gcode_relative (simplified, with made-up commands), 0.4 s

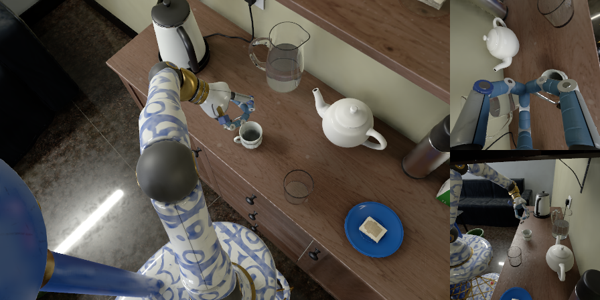R 436 243 182, 49 -54 -68, -45 52 -73, 1, tips 0 -6 130, 9 4 132, -9 4 133. Camera 108 -91 1022, 23 34 -91, 68 -72 -10

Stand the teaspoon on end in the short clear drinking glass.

G91 G1 X-5.7 Y-91.4 Z19.5 A-6.4 B-5.5 C-5.9 S0.5
